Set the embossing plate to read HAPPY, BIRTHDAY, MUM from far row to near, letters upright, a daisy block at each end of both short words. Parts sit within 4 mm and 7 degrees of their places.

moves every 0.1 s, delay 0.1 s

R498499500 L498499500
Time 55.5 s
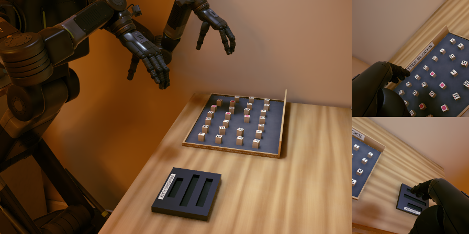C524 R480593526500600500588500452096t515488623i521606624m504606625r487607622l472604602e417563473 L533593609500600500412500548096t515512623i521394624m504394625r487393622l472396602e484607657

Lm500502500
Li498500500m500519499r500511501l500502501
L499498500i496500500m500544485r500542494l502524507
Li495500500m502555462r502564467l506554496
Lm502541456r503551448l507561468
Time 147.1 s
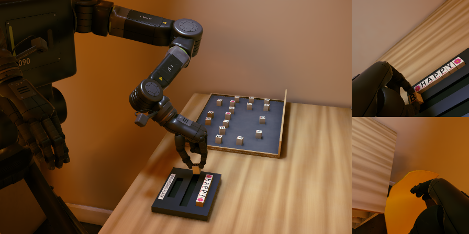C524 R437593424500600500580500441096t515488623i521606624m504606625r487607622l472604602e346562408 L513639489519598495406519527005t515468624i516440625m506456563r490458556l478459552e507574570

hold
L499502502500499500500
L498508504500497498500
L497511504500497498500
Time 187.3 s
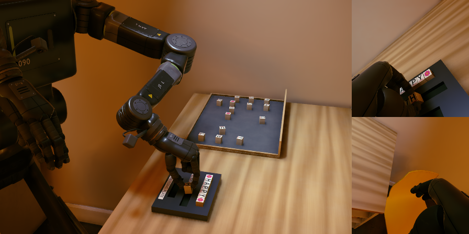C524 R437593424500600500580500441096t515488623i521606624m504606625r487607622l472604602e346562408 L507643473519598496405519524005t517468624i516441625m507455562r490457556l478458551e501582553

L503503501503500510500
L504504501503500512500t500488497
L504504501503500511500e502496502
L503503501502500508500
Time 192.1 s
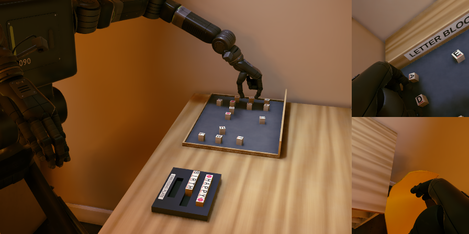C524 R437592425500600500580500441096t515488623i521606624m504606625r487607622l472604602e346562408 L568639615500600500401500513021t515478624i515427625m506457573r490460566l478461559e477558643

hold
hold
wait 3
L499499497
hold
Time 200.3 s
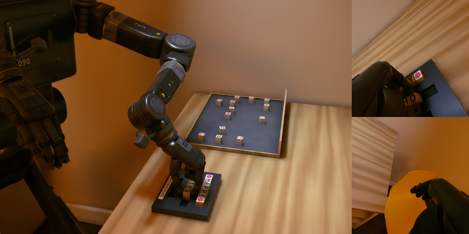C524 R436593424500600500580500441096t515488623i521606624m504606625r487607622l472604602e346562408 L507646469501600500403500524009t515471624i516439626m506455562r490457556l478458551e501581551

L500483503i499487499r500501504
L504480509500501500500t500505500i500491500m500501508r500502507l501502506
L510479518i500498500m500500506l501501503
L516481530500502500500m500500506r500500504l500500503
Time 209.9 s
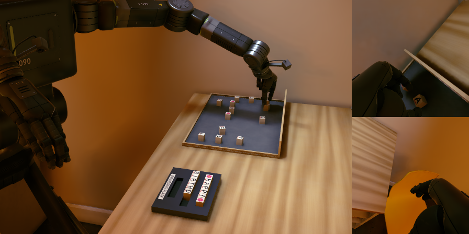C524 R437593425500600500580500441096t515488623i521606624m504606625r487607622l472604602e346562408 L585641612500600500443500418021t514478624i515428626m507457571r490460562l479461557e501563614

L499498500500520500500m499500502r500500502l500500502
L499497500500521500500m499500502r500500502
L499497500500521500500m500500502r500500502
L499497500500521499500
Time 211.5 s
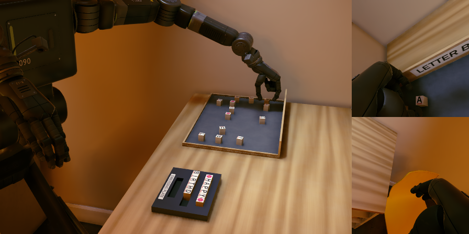C524 R437593425500600500580500441096t515488623i521606624m504606625r487607622l472604602e346562408 L584640612499600500401499514021t514478624i515428626m507457574r490460566l479461559e490562631

L499498499500521499500
L499497499500521499500
L500497499500518499500
L499497499500515500500e506504493
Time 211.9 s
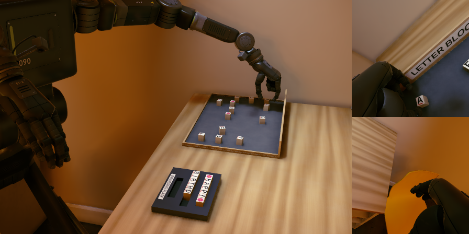C524 R437593425500600500580500441096t515488623i521606624m504606625r487607622l472604602e346562408 L585639612500600500408500540021t514478624i515428626m507457574r490460566l479461559e491564630

L499498498500509500500
hold
L499499500500501500500
hold
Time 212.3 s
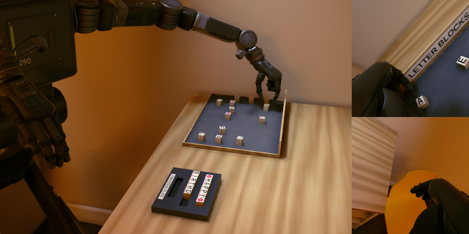C524 R437593425500600500580500441096t515488623i521606624m504606625r487607622l472604602e346562408 L585639612500600500413500550021t514478624i515428626m507457574r490460566l479461559e492565628

hold
hold
L499508500t501495500i500506500
L499516500
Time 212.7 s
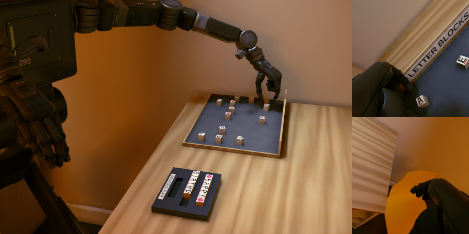C524 R437593425500600500580500441096t515488623i521606624m504606625r487607622l472604602e346562408 L585639612500600500413500550021t515478624i515428626m507457574r490460566l479461559e492565628

L499519499i500507500
L500515499t500496500i500507500
L500508499t500496500i501507500
Li501507500
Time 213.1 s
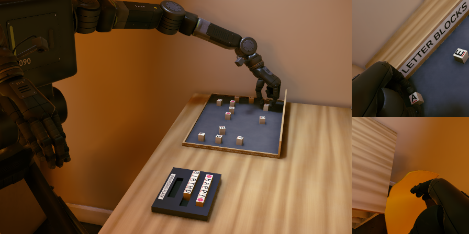C524 R437593425500600500580500441096t515488623i521606624m504606625r487607622l472604602e346562408 L585646612500600500413500550011t515472624i515437626m507457574r490460566l479461559e493569626

L499499499t500496500i501507500
Lt500501500i500502499
Lt500495499i501506498
L499498500t501489497i502511496m500500497r500500497l500500498
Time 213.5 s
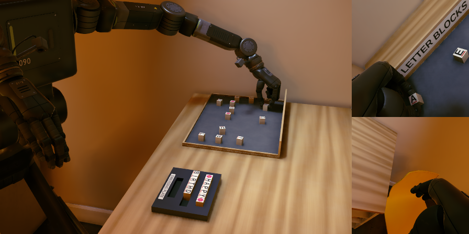C524 R437593425500600500580500441096t515488623i521606624m504606625r487607622l472604602e346562408 L585646612500600500413500550008t515472625i516441626m507457574r490460566l479461559e493569625

L499495500t501484495i502514495l501500497
L499490498m500500497r500500497
L495483492t501485496i502514495m500500497r500500497l501499498
L491477483m500500497r500500497l501500498
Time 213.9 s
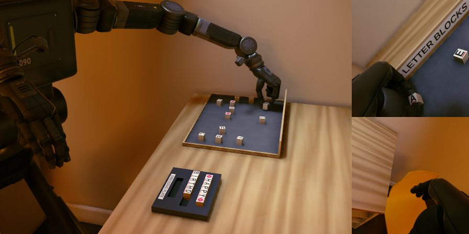C524 R437593425500600500581500441096t515488623i521606624m504606625r487607622l472604602e346562408 L584644612500600500413500550005t515469624i516442626m507457571r490460563l479461556e493568626

L485475472500498500500m500500497l500500498
L480477463m500500497r500500497l500500498
L475484454500498500500
L472492450500497500500m500500497r500499497l500499498
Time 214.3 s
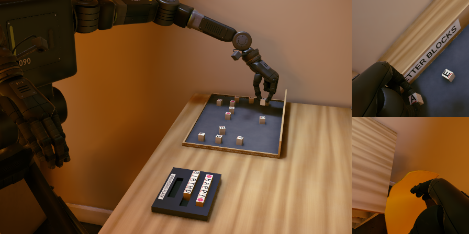C524 R437593425500600500580500441096t515488623i521606624m504606625r487607622l472604602e346562408 L579636600500600500413500549005t515469624i516442626m507456567r490460559l479460554e489562632

L471497447
L471499446500497501500e501496500
L471499445500497501500t502486496m500499498r499499499l500499499e505496495
L472499446500497500500
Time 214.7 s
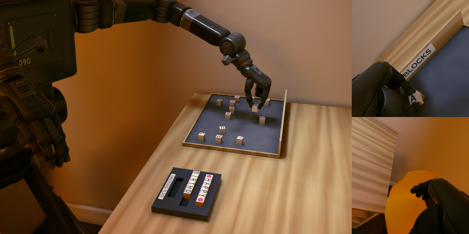C524 R437593425500600500580500441096t515488623i521606624m504606625r487607622l472604602e346562408 L568635580500600501411500545005t515469624i516442626m507456565r490459557l479459552e486560635

L471499446499498500500
L471499446499498500500r500498499
L471499447500497501500
L471499446500497501500
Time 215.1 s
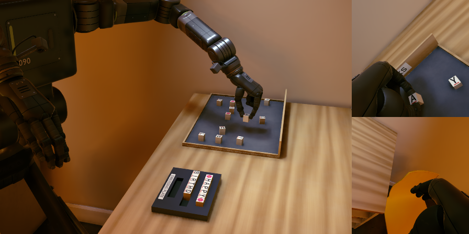C524 R437593425500600500580500441096t515488623i521606624m504606625r487607622l472604602e346562408 L557635560500600500410500543006t515469624i516442626m507455563r490458556l478458551e490560631

L471499446500497500500e519501474
L472499447500498500500
L472498447500498500500
L471499447500497500500
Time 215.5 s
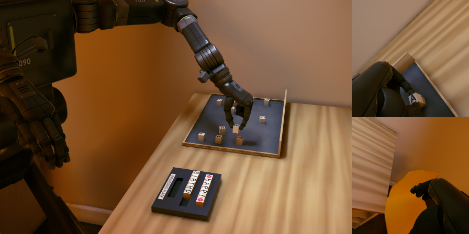C524 R437593424500600500580500441096t515488623i521606624m504606625r487607622l472604602e346562408 L546635539500600500408500540006t515469624i516442626m507455563r490457556l478458551e497561621

L471499447500497500500
L470499446500498500500e518506454
L471499447500498500500e516505451
L472499447500498500500e513506450
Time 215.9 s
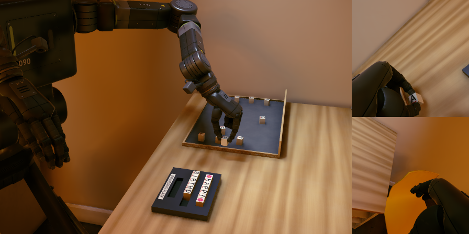C524 R437593424500600500580500441096t515488623i521606624m504606625r487607622l472604602e346562408 L535635518500600500407500536006t515469624i516442626m507455563r490457556l478458551e504564606

L471499447500497500500e510508446
L471499447500497500500e507506444
L471499448e504505444
L471500448500498500500e500505444
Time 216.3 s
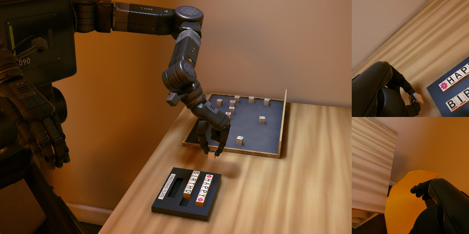C524 R437593424500600500580500441096t515488623i521606624m504606625r487607622l472604602e346562408 L524635498500600500406500533006t515469624i516442626m507455563r490457556l478458551e508566585

L470501448499498498500
L471501448499497496500
L472504452498498493500
L474505457497498490500e484510449
